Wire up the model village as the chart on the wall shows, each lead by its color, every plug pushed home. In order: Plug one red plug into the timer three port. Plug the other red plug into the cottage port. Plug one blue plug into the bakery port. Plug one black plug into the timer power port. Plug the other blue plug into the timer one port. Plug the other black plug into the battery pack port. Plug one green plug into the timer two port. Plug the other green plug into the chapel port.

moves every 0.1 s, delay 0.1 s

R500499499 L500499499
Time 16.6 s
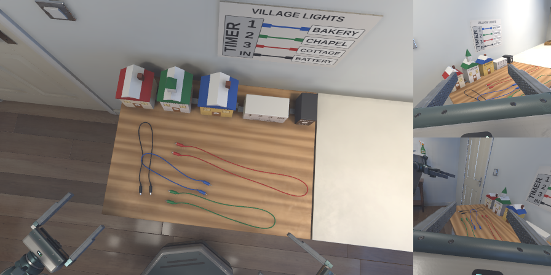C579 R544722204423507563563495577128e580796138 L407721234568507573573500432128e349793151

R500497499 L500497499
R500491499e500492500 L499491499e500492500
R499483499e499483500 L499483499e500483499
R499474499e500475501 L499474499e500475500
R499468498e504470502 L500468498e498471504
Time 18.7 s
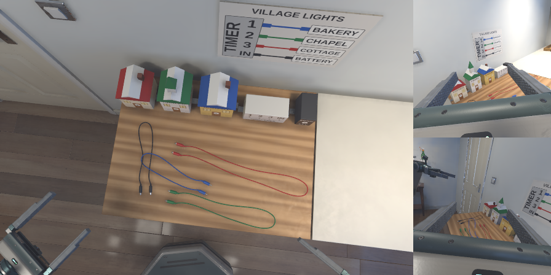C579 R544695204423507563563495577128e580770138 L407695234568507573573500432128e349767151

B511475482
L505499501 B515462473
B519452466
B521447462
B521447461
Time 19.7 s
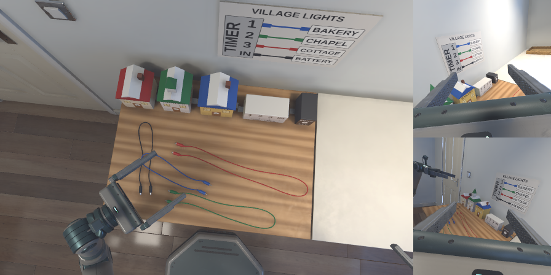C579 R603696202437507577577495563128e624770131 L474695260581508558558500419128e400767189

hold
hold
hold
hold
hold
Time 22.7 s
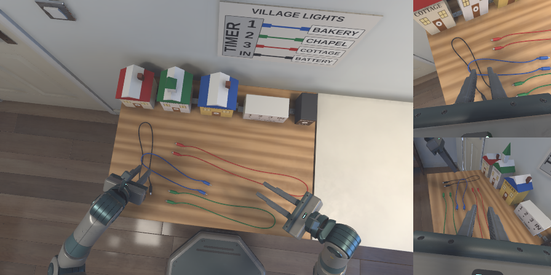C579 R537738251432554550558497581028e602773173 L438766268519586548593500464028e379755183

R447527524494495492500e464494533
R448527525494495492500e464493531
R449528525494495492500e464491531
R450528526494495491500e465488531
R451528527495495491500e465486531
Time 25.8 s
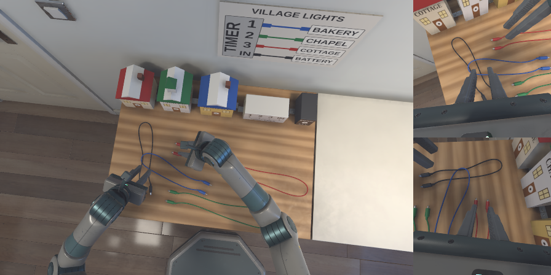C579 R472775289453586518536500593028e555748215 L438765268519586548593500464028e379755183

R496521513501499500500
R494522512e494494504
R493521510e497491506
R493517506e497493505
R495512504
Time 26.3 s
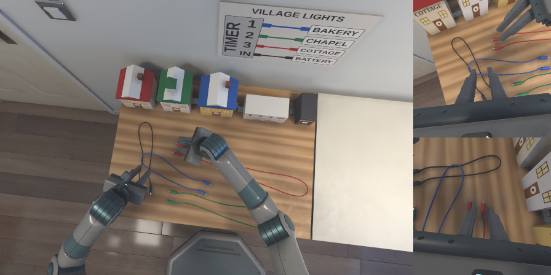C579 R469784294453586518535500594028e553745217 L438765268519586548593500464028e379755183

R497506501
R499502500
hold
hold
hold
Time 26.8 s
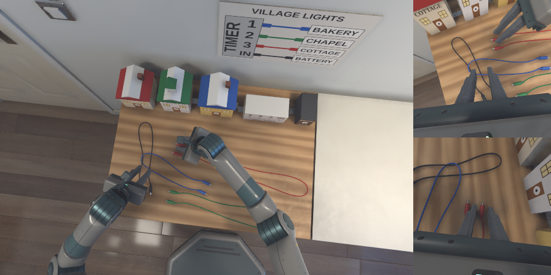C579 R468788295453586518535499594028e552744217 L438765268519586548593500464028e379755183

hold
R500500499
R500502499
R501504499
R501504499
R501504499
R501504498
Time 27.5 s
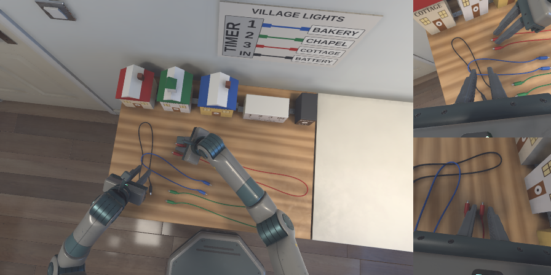C579 R468789296453586518535499594028e552745217 L438765268519586548593500464028e379755183

R501505498
R501505499
R501505499
R501499499
hold
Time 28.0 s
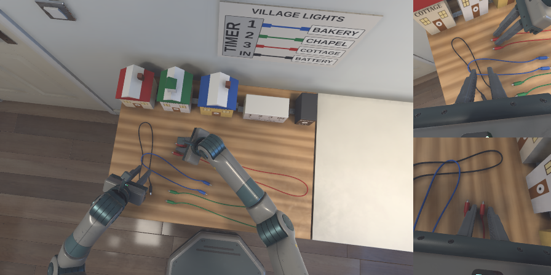C579 R468791295452586518535500594028e552745217 L439765267519586548593500464028e379755183

hold
hold
hold
hold
R501499499500500500472
hold
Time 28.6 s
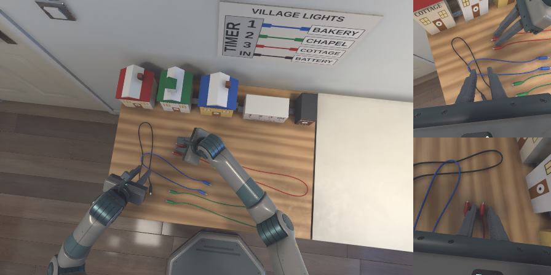C579 R468791295453586518535500594016e552745217 L438765268519586548593500464028e379755183

hold
hold
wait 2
R501491499500502500500
R503482500500505500500
R515474501500511500500
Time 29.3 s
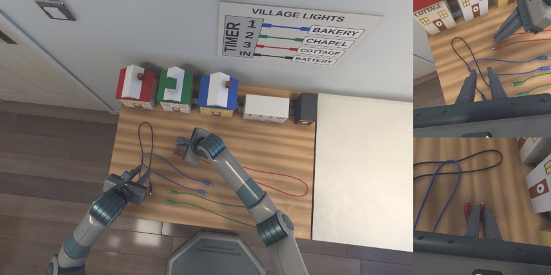C579 R468790295453586519536500593011e552745217 L438766268519586548593500464028e379755183

R530473503500516500500
R548477505500522500500e528513493
R560483506500525501500e532517489
R567489506500527500500e534518486
R570493506500527500500e535515487
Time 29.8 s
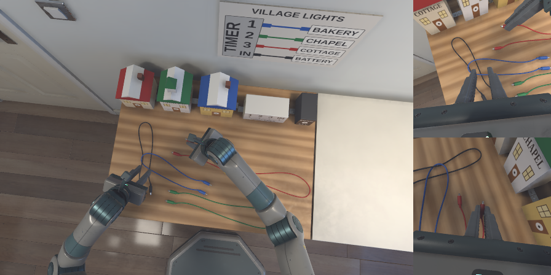C579 R482781297459586530558500582011e561749215 L438765268519586548593500464028e379755183

R570496506500527500500e542507491
R571497506500527500500e544503492
R571497505500527500500e548496495
R572497505500526500500e543497494
R571497505500526500500e542494495
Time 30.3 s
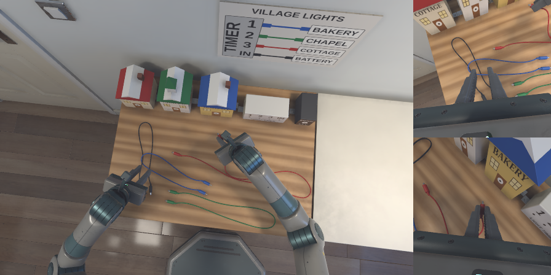C579 R512779301474586544586500551011e580753210 L438765268519586548593500464028e379755183

R571497505499526500500e541491496
R571498506500527500500e542485499
R570500509500527500500e536485499
R562504513500526500500e528483502
R550507516500522499500e521480507
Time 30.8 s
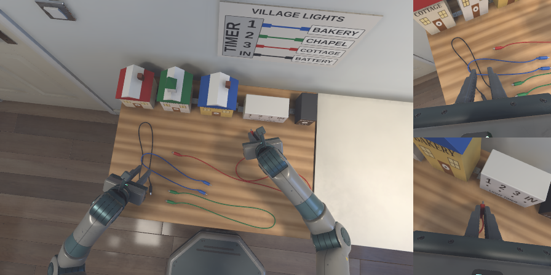C579 R546778304495586551600501509011e601748208 L439765268519586548593500464028e379755183

R532509517500517499500e512480511
R517509515500511499500e503486510
R507506510
hold
hold
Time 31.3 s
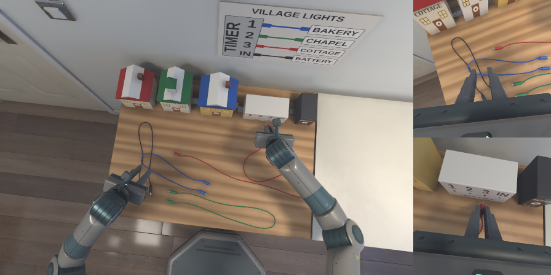C579 R557782311506586550599500489011e604742211 L438766268519586548593500464028e379755183

R500499499
hold
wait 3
R502499503500500501500
R502499507
R502499508
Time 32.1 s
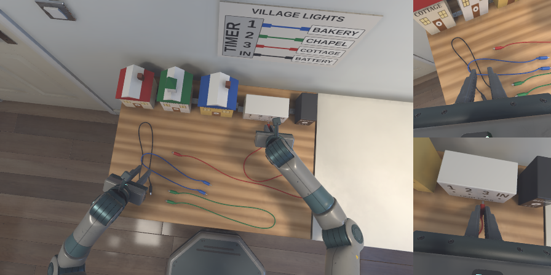C579 R557782312506586550599500489011e604742211 L438765268519586548593500464028e379755183

R502499507
R502498507
R502498507
R502498508501500500500
R501498510502500500500
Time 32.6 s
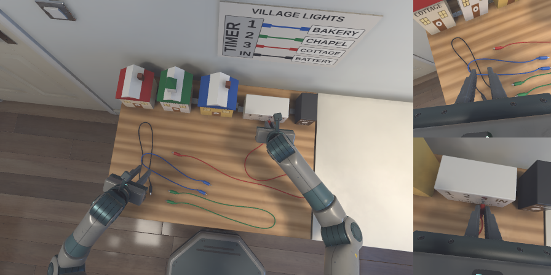C579 R558782315506587550599500489011e602741213 L439765268519586548593500464028e379755183

R501497511503500500500
R501497512504500500500
R501497511
hold
hold
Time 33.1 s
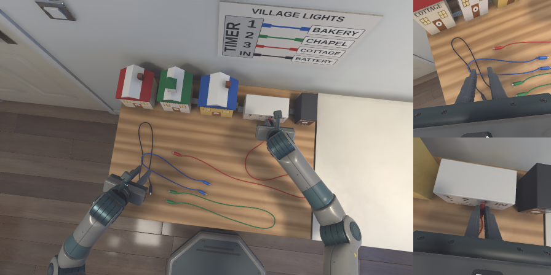C579 R558782317506586550599500489011e601740214 L439765267519586548593500464028e379755183

hold
R500498502502500501500
R500498498501500500500
R500498497
hold
R499498497
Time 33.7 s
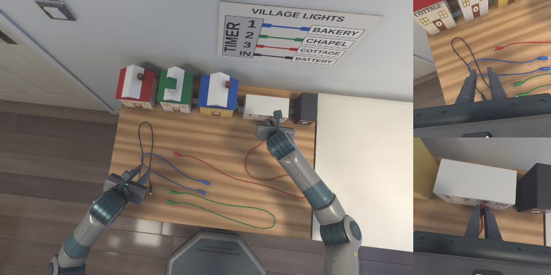C579 R558782317506586550599500489011e601740214 L439766268519586548593500464028e379755183

hold
hold
hold
R500498499500500501511
R500498500
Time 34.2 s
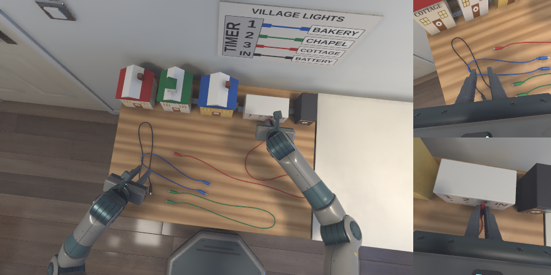C579 R558782317506586551599500489016e602740214 L439766268519586548593500464028e379755183

hold
hold
hold
hold
hold
hold
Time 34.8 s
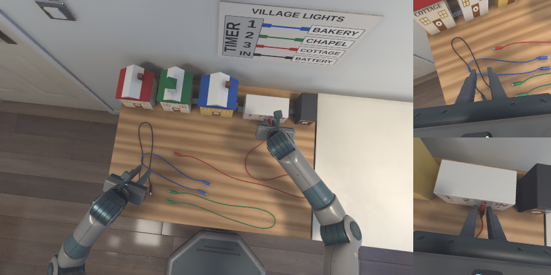C579 R558782317505586550599501488022e602740214 L438765268519586548593500464028e379755183

hold
R500493493500500500506 L505500501500494500500e503498507
R502487486500499500500 L510502504500488500500e505497515
R508481474500498500500 L516504508500480500500e512497525
R516481464500497500500 L521505510500474500500e521498534
R524483455500496500500 L524506512500469500500e529498540
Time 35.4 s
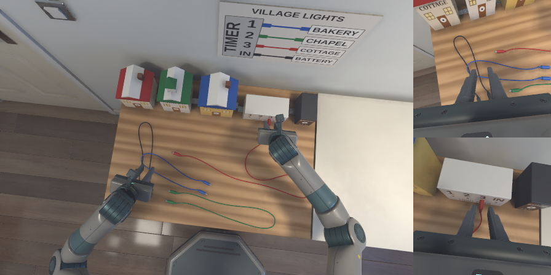C579 R559778312505586551599500490028e605740213 L442767270511586550598500480028e381755187

R530486451500495500500 L525506512500467500500e536498544
R534489448500494500500 L525506511501466500500e539497545
R535490449500494500500 L526506511501467500500e536488548
R533493451499494500500 L525505510500470500500e523467554
R530493455499494500500 L522504509500472500500e512448558
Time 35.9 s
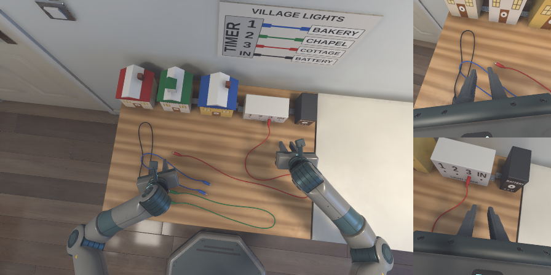C579 R574772289500586552600500499028e628741195 L454771276483586549594500533028e397750210

R529494457499494500500 L519505508500472500500e510437560
R531493454500494500500 L519507507500470500500e520436559
R534493450500494500500 L521507508499468500500e532440555
R536493448500494500500 L524507508499467499500e542449547
R535493449499494500500 L525506507500467499500e547460538
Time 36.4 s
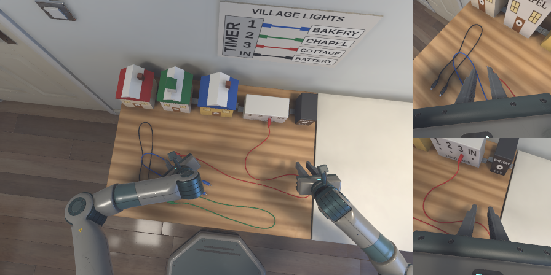C579 R588770268496585552600500507028e647736175 L464774280463585536570500571028e407725235

R532493452499494500500 L524506506500469499500e547471529
R527493458500495500500 L521505506500473499500e543478522
R522494467500496500500 L516503505500478499500e534487514
R514496477500497500500 L511502503500485499500e524494508
R507497488 Le513497504
